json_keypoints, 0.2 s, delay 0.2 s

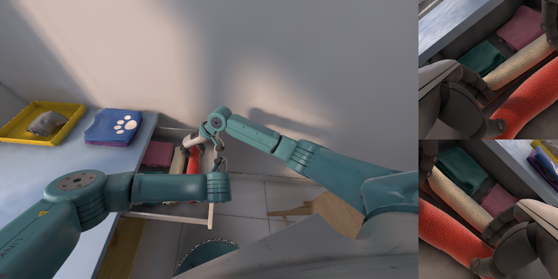R 526 -77 643, -8 -1 -100, 39 92 -4, 34, tips 15 22 124, 21 72 125, 4 71 125. L 390 -16 644, 12 -10 -99, -42 -90 4, 34, tips 15 -22 124, 21 -72 125, 4 -71 125. Base. Head -20 54. Camera 202 -25 1205, 55 -20 -81, -34 -94 0
{"right": {"points": [534.9, -76.2, 762.7, 515.3, -102.0, 644.0, 536.5, -52.1, 642.1], "thumb": [15.4, 22.2, 124.4], "index": [21.1, 71.6, 125.1], "middle": [4.0, 71.3, 125.0]}, "left": {"points": [374.7, -3.7, 762.0, 378.1, -40.3, 644.6, 401.2, 8.9, 642.5], "thumb": [14.8, -22.0, 124.1], "index": [21.2, -71.7, 125.3], "middle": [4.4, -71.1, 125.2]}, "base": [0.0, 0.0, 0.000], "head": [-0.351, 0.951]}

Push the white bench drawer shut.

{"right": {"points": [542.4, -75.7, 790.4, 518.1, -106.6, 673.8, 542.2, -58.0, 668.6], "thumb": [15.3, 22.4, 124.4], "index": [21.1, 71.4, 125.0], "middle": [4.0, 71.1, 124.9]}, "left": {"points": [378.9, 11.4, 790.2, 376.9, -31.3, 674.7, 402.7, 16.4, 669.5], "thumb": [14.7, -21.4, 124.0], "index": [21.3, -72.1, 125.0], "middle": [4.4, -70.9, 125.1]}}
